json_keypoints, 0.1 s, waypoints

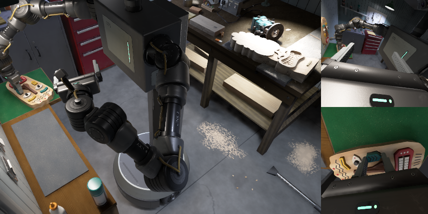R 537 -543 58, 0 0 -100, 32 -95 0, 40. L 359 131 549, -35 -94 -7, -93 34 12, 110. Base. Camera 534 790 1056, -42 -53 -74, -79 61 0
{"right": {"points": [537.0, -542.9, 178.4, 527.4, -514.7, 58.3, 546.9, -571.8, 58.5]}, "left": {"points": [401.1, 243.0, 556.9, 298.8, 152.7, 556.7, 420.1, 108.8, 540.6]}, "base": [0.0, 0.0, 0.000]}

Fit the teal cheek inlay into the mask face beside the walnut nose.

{"right": {"points": [537.0, -542.9, 170.4, 533.8, -533.3, 50.4, 540.5, -553.2, 50.4]}, "left": {"points": [401.1, 242.8, 557.0, 298.7, 152.5, 556.8, 420.0, 108.6, 540.8]}, "base": [-0.1, 0.0, -0.001]}
